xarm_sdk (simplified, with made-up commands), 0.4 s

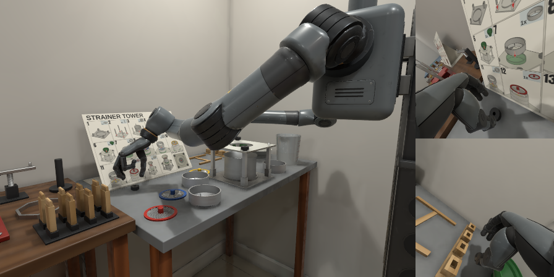R 698 -375 106, 24 -4 -97, 96 -12 24, 38, tips 16 20 123, 26 74 125, 6 74 125, -13 40 66. L 674 286 59, -2 1 -100, -55 -84 0, 46, tips 17 -16 124, 26 -78 124, 6 -78 124, -13 -40 66. Base. Camera -35 775 312, 60 -79 -15, -80 -61 0
right.set_servo_cartesian([698.3, -374.6, 106.0, 166.0, 0.8, 82.6])
right.set_gripper_position(333)
right.move_thumb(16.3, 19.7, 123.1)
right.move_index(26.0, 74.0, 124.6)
right.move_middle(5.6, 73.7, 124.9)
right.move_ring(-13.1, 40.2, 66.3)
left.set_servo_cartesian([674.2, 286.2, 58.6, -180.0, 1.4, -33.3])
left.set_gripper_position(404)
left.move_thumb(16.8, -15.6, 123.7)
left.move_index(26.4, -77.8, 124.5)
left.move_middle(5.6, -77.7, 124.4)
left.move_ring(-13.1, -40.4, 66.3)
base.move(0.0, 0.0, 0.0)

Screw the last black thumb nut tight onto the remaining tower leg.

right.set_servo_cartesian([698.2, -374.5, 106.0, 166.0, 0.8, 82.6])
right.set_gripper_position(331)
right.move_thumb(16.4, 19.3, 123.4)
right.move_index(25.9, 74.1, 124.6)
right.move_middle(5.6, 73.6, 124.9)
right.move_ring(-13.3, 40.2, 66.4)
left.set_servo_cartesian([672.1, 285.0, 31.1, -180.0, 1.4, -32.9])
left.set_gripper_position(405)
left.move_thumb(16.9, -15.4, 123.7)
left.move_index(26.0, -77.9, 124.5)
left.move_middle(5.6, -77.6, 124.4)
left.move_ring(-13.3, -40.7, 66.2)
